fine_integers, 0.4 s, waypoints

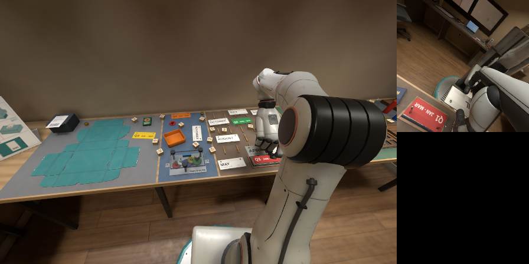R 456 -131 914, 0 -1 -100, -99 -13 0, 30, tips 22 32 158, 23 101 158, 9 64 89, -15 61 80, -31 59 72. Base. Camera 23 159 1433, 72 2 -69, 3 -100 0
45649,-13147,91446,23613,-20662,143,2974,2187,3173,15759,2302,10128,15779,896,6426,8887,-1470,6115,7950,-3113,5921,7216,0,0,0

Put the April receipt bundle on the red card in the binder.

47391,-14900,89539,23643,-20863,-94,1474,2206,3960,15512,2406,9390,15497,899,6371,8944,-1504,6159,7893,-3005,5866,7262,8,-9,1
